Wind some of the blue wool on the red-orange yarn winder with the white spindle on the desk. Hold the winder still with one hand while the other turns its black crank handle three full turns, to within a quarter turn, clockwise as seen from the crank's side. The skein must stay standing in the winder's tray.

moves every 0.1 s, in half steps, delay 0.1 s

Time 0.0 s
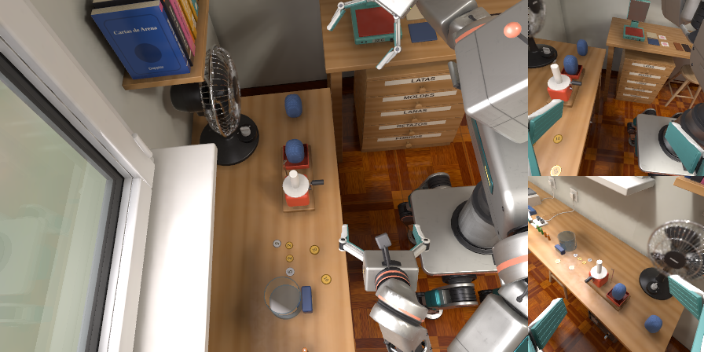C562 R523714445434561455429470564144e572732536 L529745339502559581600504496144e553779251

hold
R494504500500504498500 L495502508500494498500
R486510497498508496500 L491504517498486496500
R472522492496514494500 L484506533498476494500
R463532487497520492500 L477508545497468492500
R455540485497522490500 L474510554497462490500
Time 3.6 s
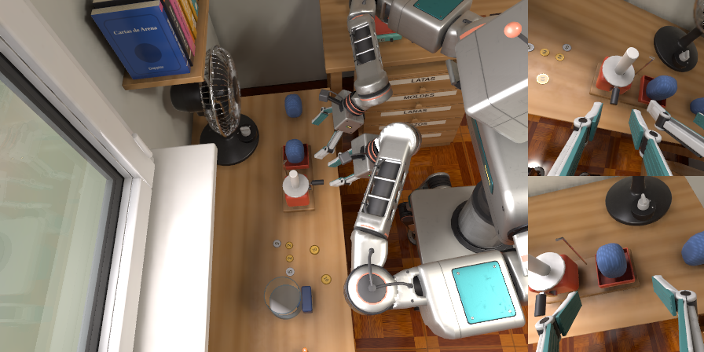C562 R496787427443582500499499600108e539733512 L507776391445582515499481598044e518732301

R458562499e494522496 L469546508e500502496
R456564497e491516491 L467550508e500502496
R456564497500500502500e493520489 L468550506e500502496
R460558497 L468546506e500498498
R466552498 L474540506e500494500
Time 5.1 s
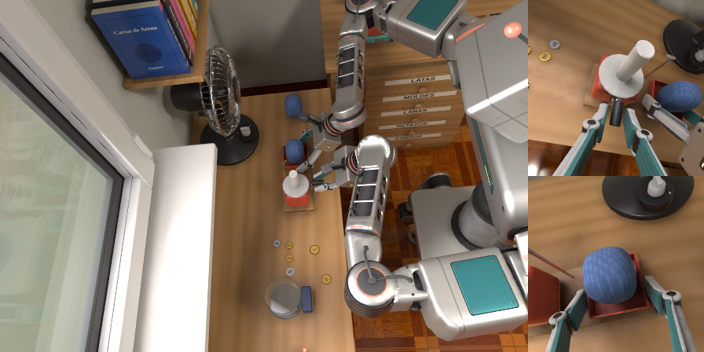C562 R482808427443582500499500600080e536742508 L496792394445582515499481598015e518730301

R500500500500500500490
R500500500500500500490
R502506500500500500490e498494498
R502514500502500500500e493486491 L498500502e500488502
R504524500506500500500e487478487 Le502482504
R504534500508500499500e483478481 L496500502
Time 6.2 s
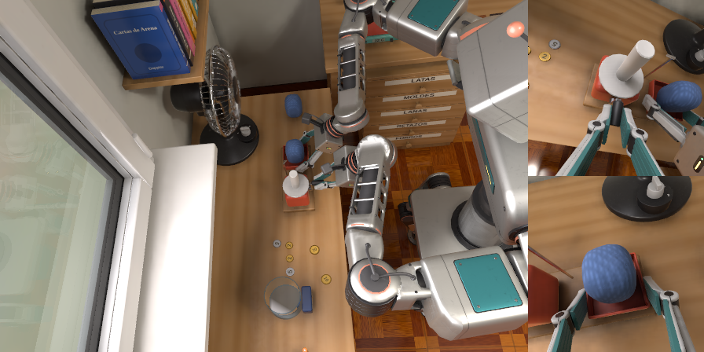C562 R482809427440580501500499600081e535737507 L496792394446582515499481598015e518727302

R504536496 L496494524508500501500e500494506
R505536490 L497494544516500501500e499496510
L496512558522502501500e499508516
R505536492 L496536558524502502500e497518516
R504536496 L497558542e497532516
R504536500 L496570530e497530518
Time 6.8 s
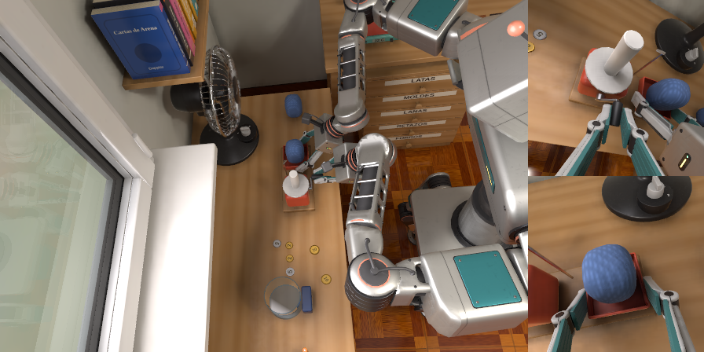C562 R482809427440580501500499600081e535737507 L496794399445581520498474597016e518727304

R504536504 L495570510500504498500e499514516
R505534508 L497568488492504497500e499504510
R505534512 L497558462484504497500
R505534514 L496550438476500496500
L496530418472498496500
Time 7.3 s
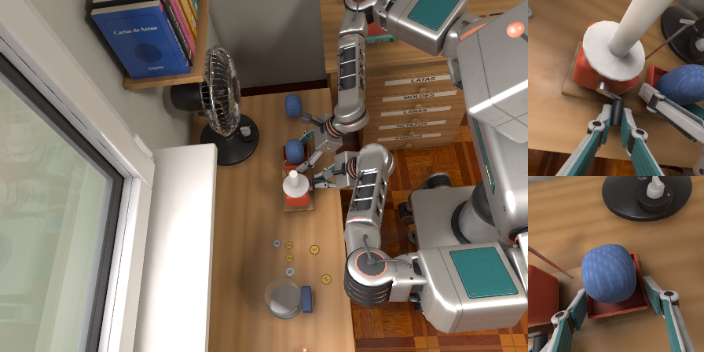C562 R482809427440580500500499600081e535737507 L496808401444580523500473596015e518729308

R505534516 L496504410472498498500
R503534514 L496482418476496500500
R503534512 L494470435480496501500
R503534508 L495462460
R504534504 L495454480
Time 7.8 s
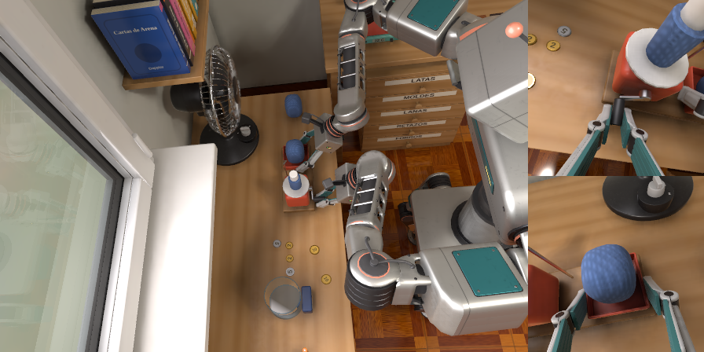C562 R482809426440580500500500600081e535737507 L496809386445583507501492600015e519723305

R504534500 L496440506506498500500
R504534500508498495500 L498424534514498501500
R502534496 L498420558522500501500e506474500
R502534494 L497428576526500502500
L496456582530502504500
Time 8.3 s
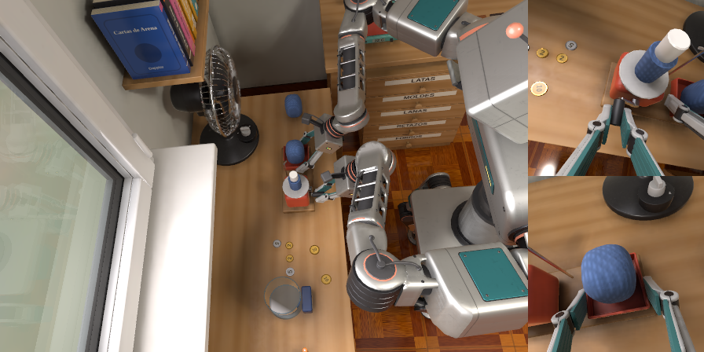C562 R482809426441580500500500600081e535737507 L496797388446584508498489599015e520716303

L497486572530502504500
R502534496 L496516562528502504500
R504534498 L496542556522502503500
R504534502 L495564542
R504534506 L496572526508502501500
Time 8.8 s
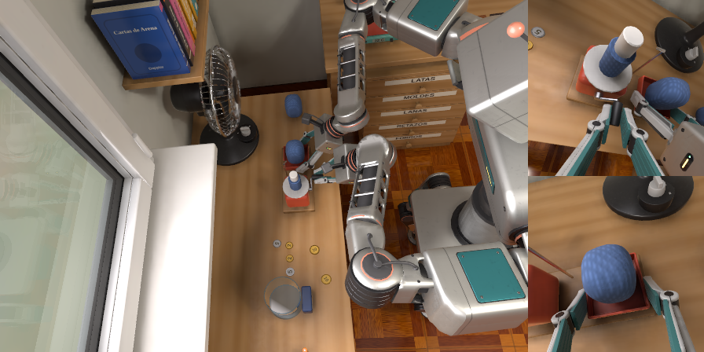C562 R482809426440580500500500600081e535737507 L496796400445581522498472596016e519722305

R503534510 L496574506500502500500
R503534512 L497570484490502499500
R505534516 L497560460482504497500e498506496
R505534518 L496546440476502496500
L495528422472498496500
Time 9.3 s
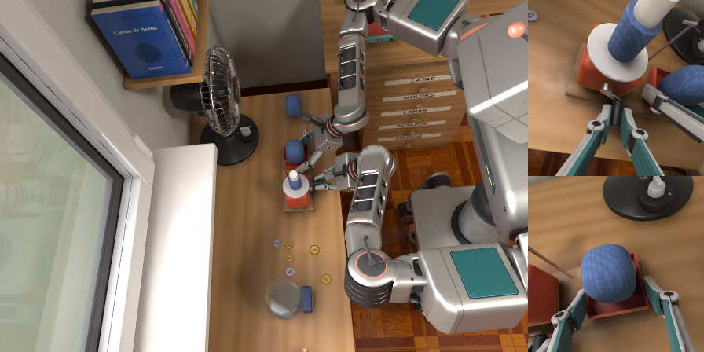C562 R482809426440580500500500600081e535737507 L496807400443579522500473596016e518729307

L496506416472498496500
R503534514 L495484425476498498500
R503534512 L496470444482498499500
R503534508 L496460468
R504534504 L497450490500496498500
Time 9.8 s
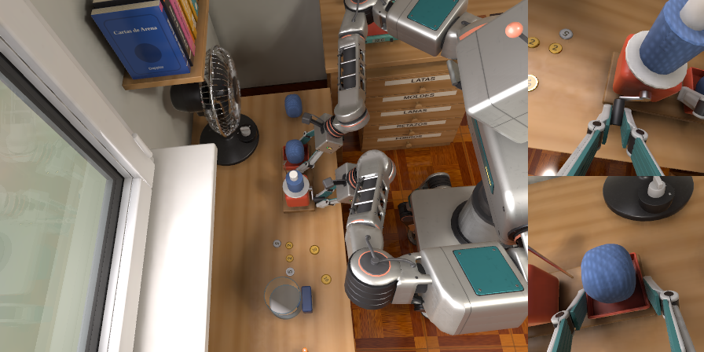C562 R482809426440580500499500600081e535737507 L496808386445583507501493600015e519721305

R504534502 L497434518508496499500
R504534498 L497422546516498501500
R502534496 L497424568524500502500
R502534494 L496438584528502504500
L497476580530502502500e495522508
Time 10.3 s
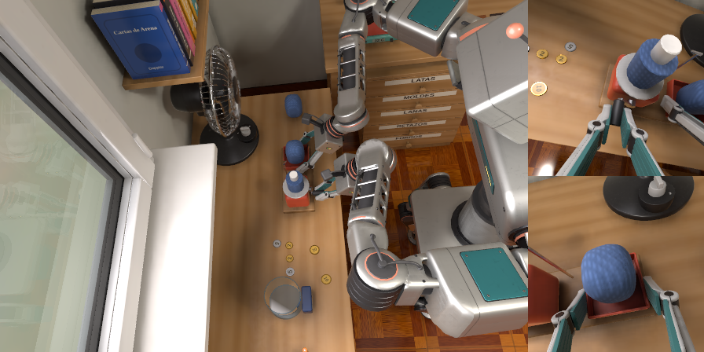C562 R482809426440580500500500600081e535737507 L496795389446584509498488599016e520715303

L495506568530502502500e492540505
R502534498 L496534560526502502500
R504534500 L495556548520502501500
R504534506 L496570534512502501500
R503534508 L495576518504502500500
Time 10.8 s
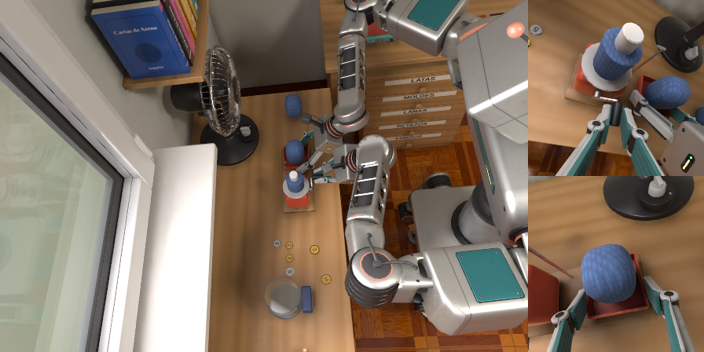C562 R482809426440580500499500600081e535737507 L496797401445581523498472596016e519723306

R503534512 L496572496494502500500
R505534514 L496568474486504499500
R505534516 L495552452478504499500
L497542430474500496500e501482490
L495518420472498496500
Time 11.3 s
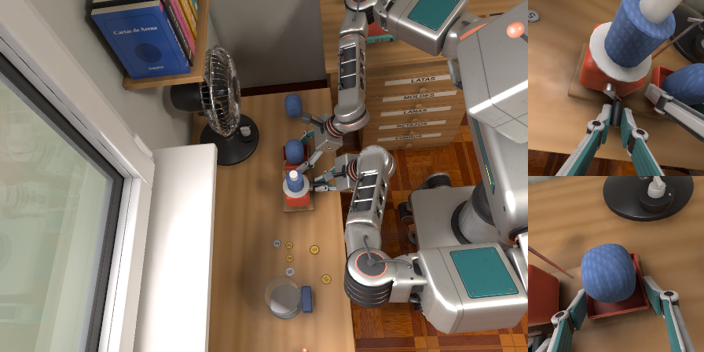C562 R482809426440580500499500600081e535738507 L496809398444580520500477597016e518729307

L496498418474498496500
R505534512 L495478431480498499500
R503534508 L495468452486498499500
R504534504 L496458478
R504534502 L496446500500496498500
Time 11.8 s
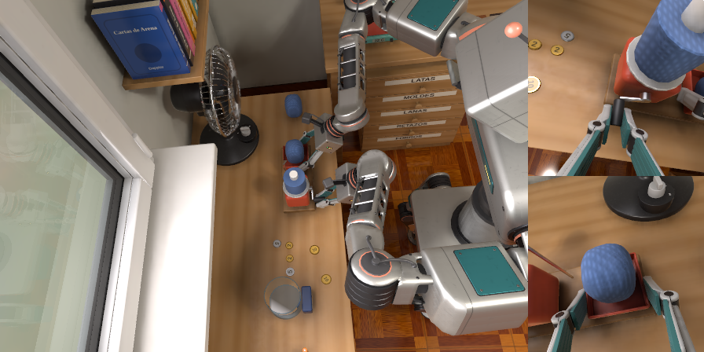C562 R482809426440580500499500600081e535738507 L496807386445583507501492600015e519720304

R504534500 L498432528512498501500
R504534498 L498426552518500501500
R504534496 L498440566522502501500
R504534494 L497458568522502503500
L497484546
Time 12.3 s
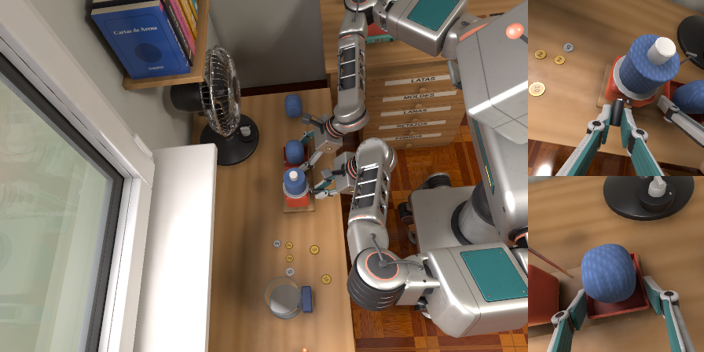C562 R482809426440580500499500600081e535738507 L496795388446584509498489599016e520715303

L496494526512502501500
L497498514506502500500
hold
hold
hold
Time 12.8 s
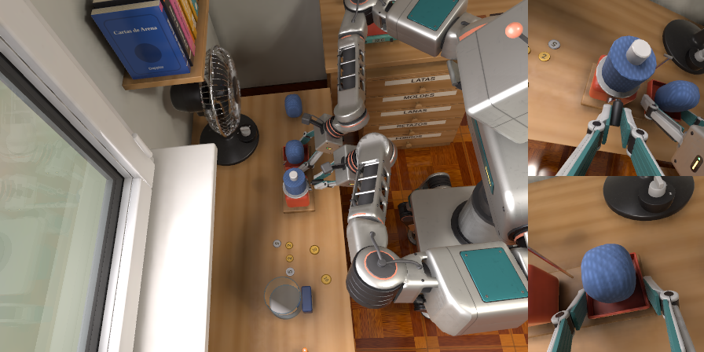C562 R482809426440580500499500600081e535738507 L496792394446583515499481598015e520716304

hold
R502516496504500496500 L497498510504502500529
R500502498500500500527e498492498
R500498498
hold
